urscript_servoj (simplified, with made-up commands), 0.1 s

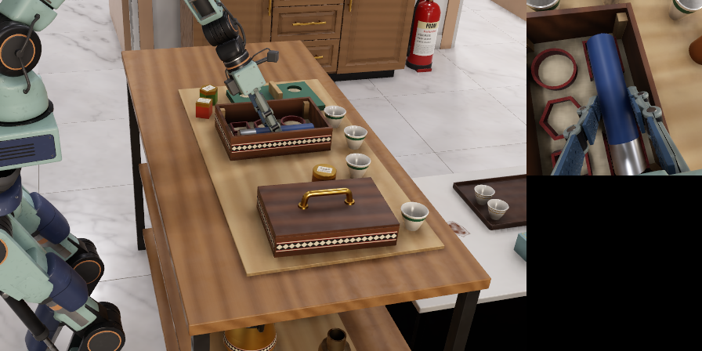R joints -19 44 -12 106 -53 16 65, 619 -1 54, 41 -28 -87, -11 -96 26, 43. Torso joints 349. Base. Camera -19 -1404 897, 34 77 -54, 93 -38 4
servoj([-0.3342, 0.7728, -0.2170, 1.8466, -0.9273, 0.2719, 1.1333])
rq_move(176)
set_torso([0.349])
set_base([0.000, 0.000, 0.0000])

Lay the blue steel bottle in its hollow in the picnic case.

rq_move(157)
